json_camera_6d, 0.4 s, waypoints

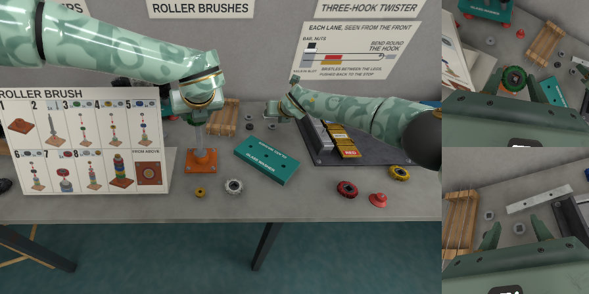R 203 -124 739, -1 -2 100, 100 0 1, 62. L -66 -87 537, -14 17 98, 97 -17 17, 52. Base. Head 0 46. Camera 518, 0 -70 -72
{"right": {"position": [0.203, -0.124, 0.739], "rotation": [0.003, -1.000, -0.019, 1.000, 0.003, 0.012], "gripper": 0.062}, "left": {"position": [-0.066, -0.087, 0.537], "rotation": [-0.198, -0.970, 0.139, 0.970, -0.174, 0.170], "gripper": 0.052}, "base": [0.000, 0.000, 0.000], "head": [0.002, 0.800]}

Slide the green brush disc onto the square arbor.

{"right": {"position": [0.203, -0.124, 0.739], "rotation": [0.003, -1.000, -0.018, 1.000, 0.003, 0.012], "gripper": 0.062}, "left": {"position": [-0.066, -0.040, 0.587], "rotation": [-0.199, -0.970, 0.139, 0.970, -0.174, 0.170], "gripper": 0.048}, "base": [0.000, 0.000, 0.000], "head": [0.000, 0.799]}
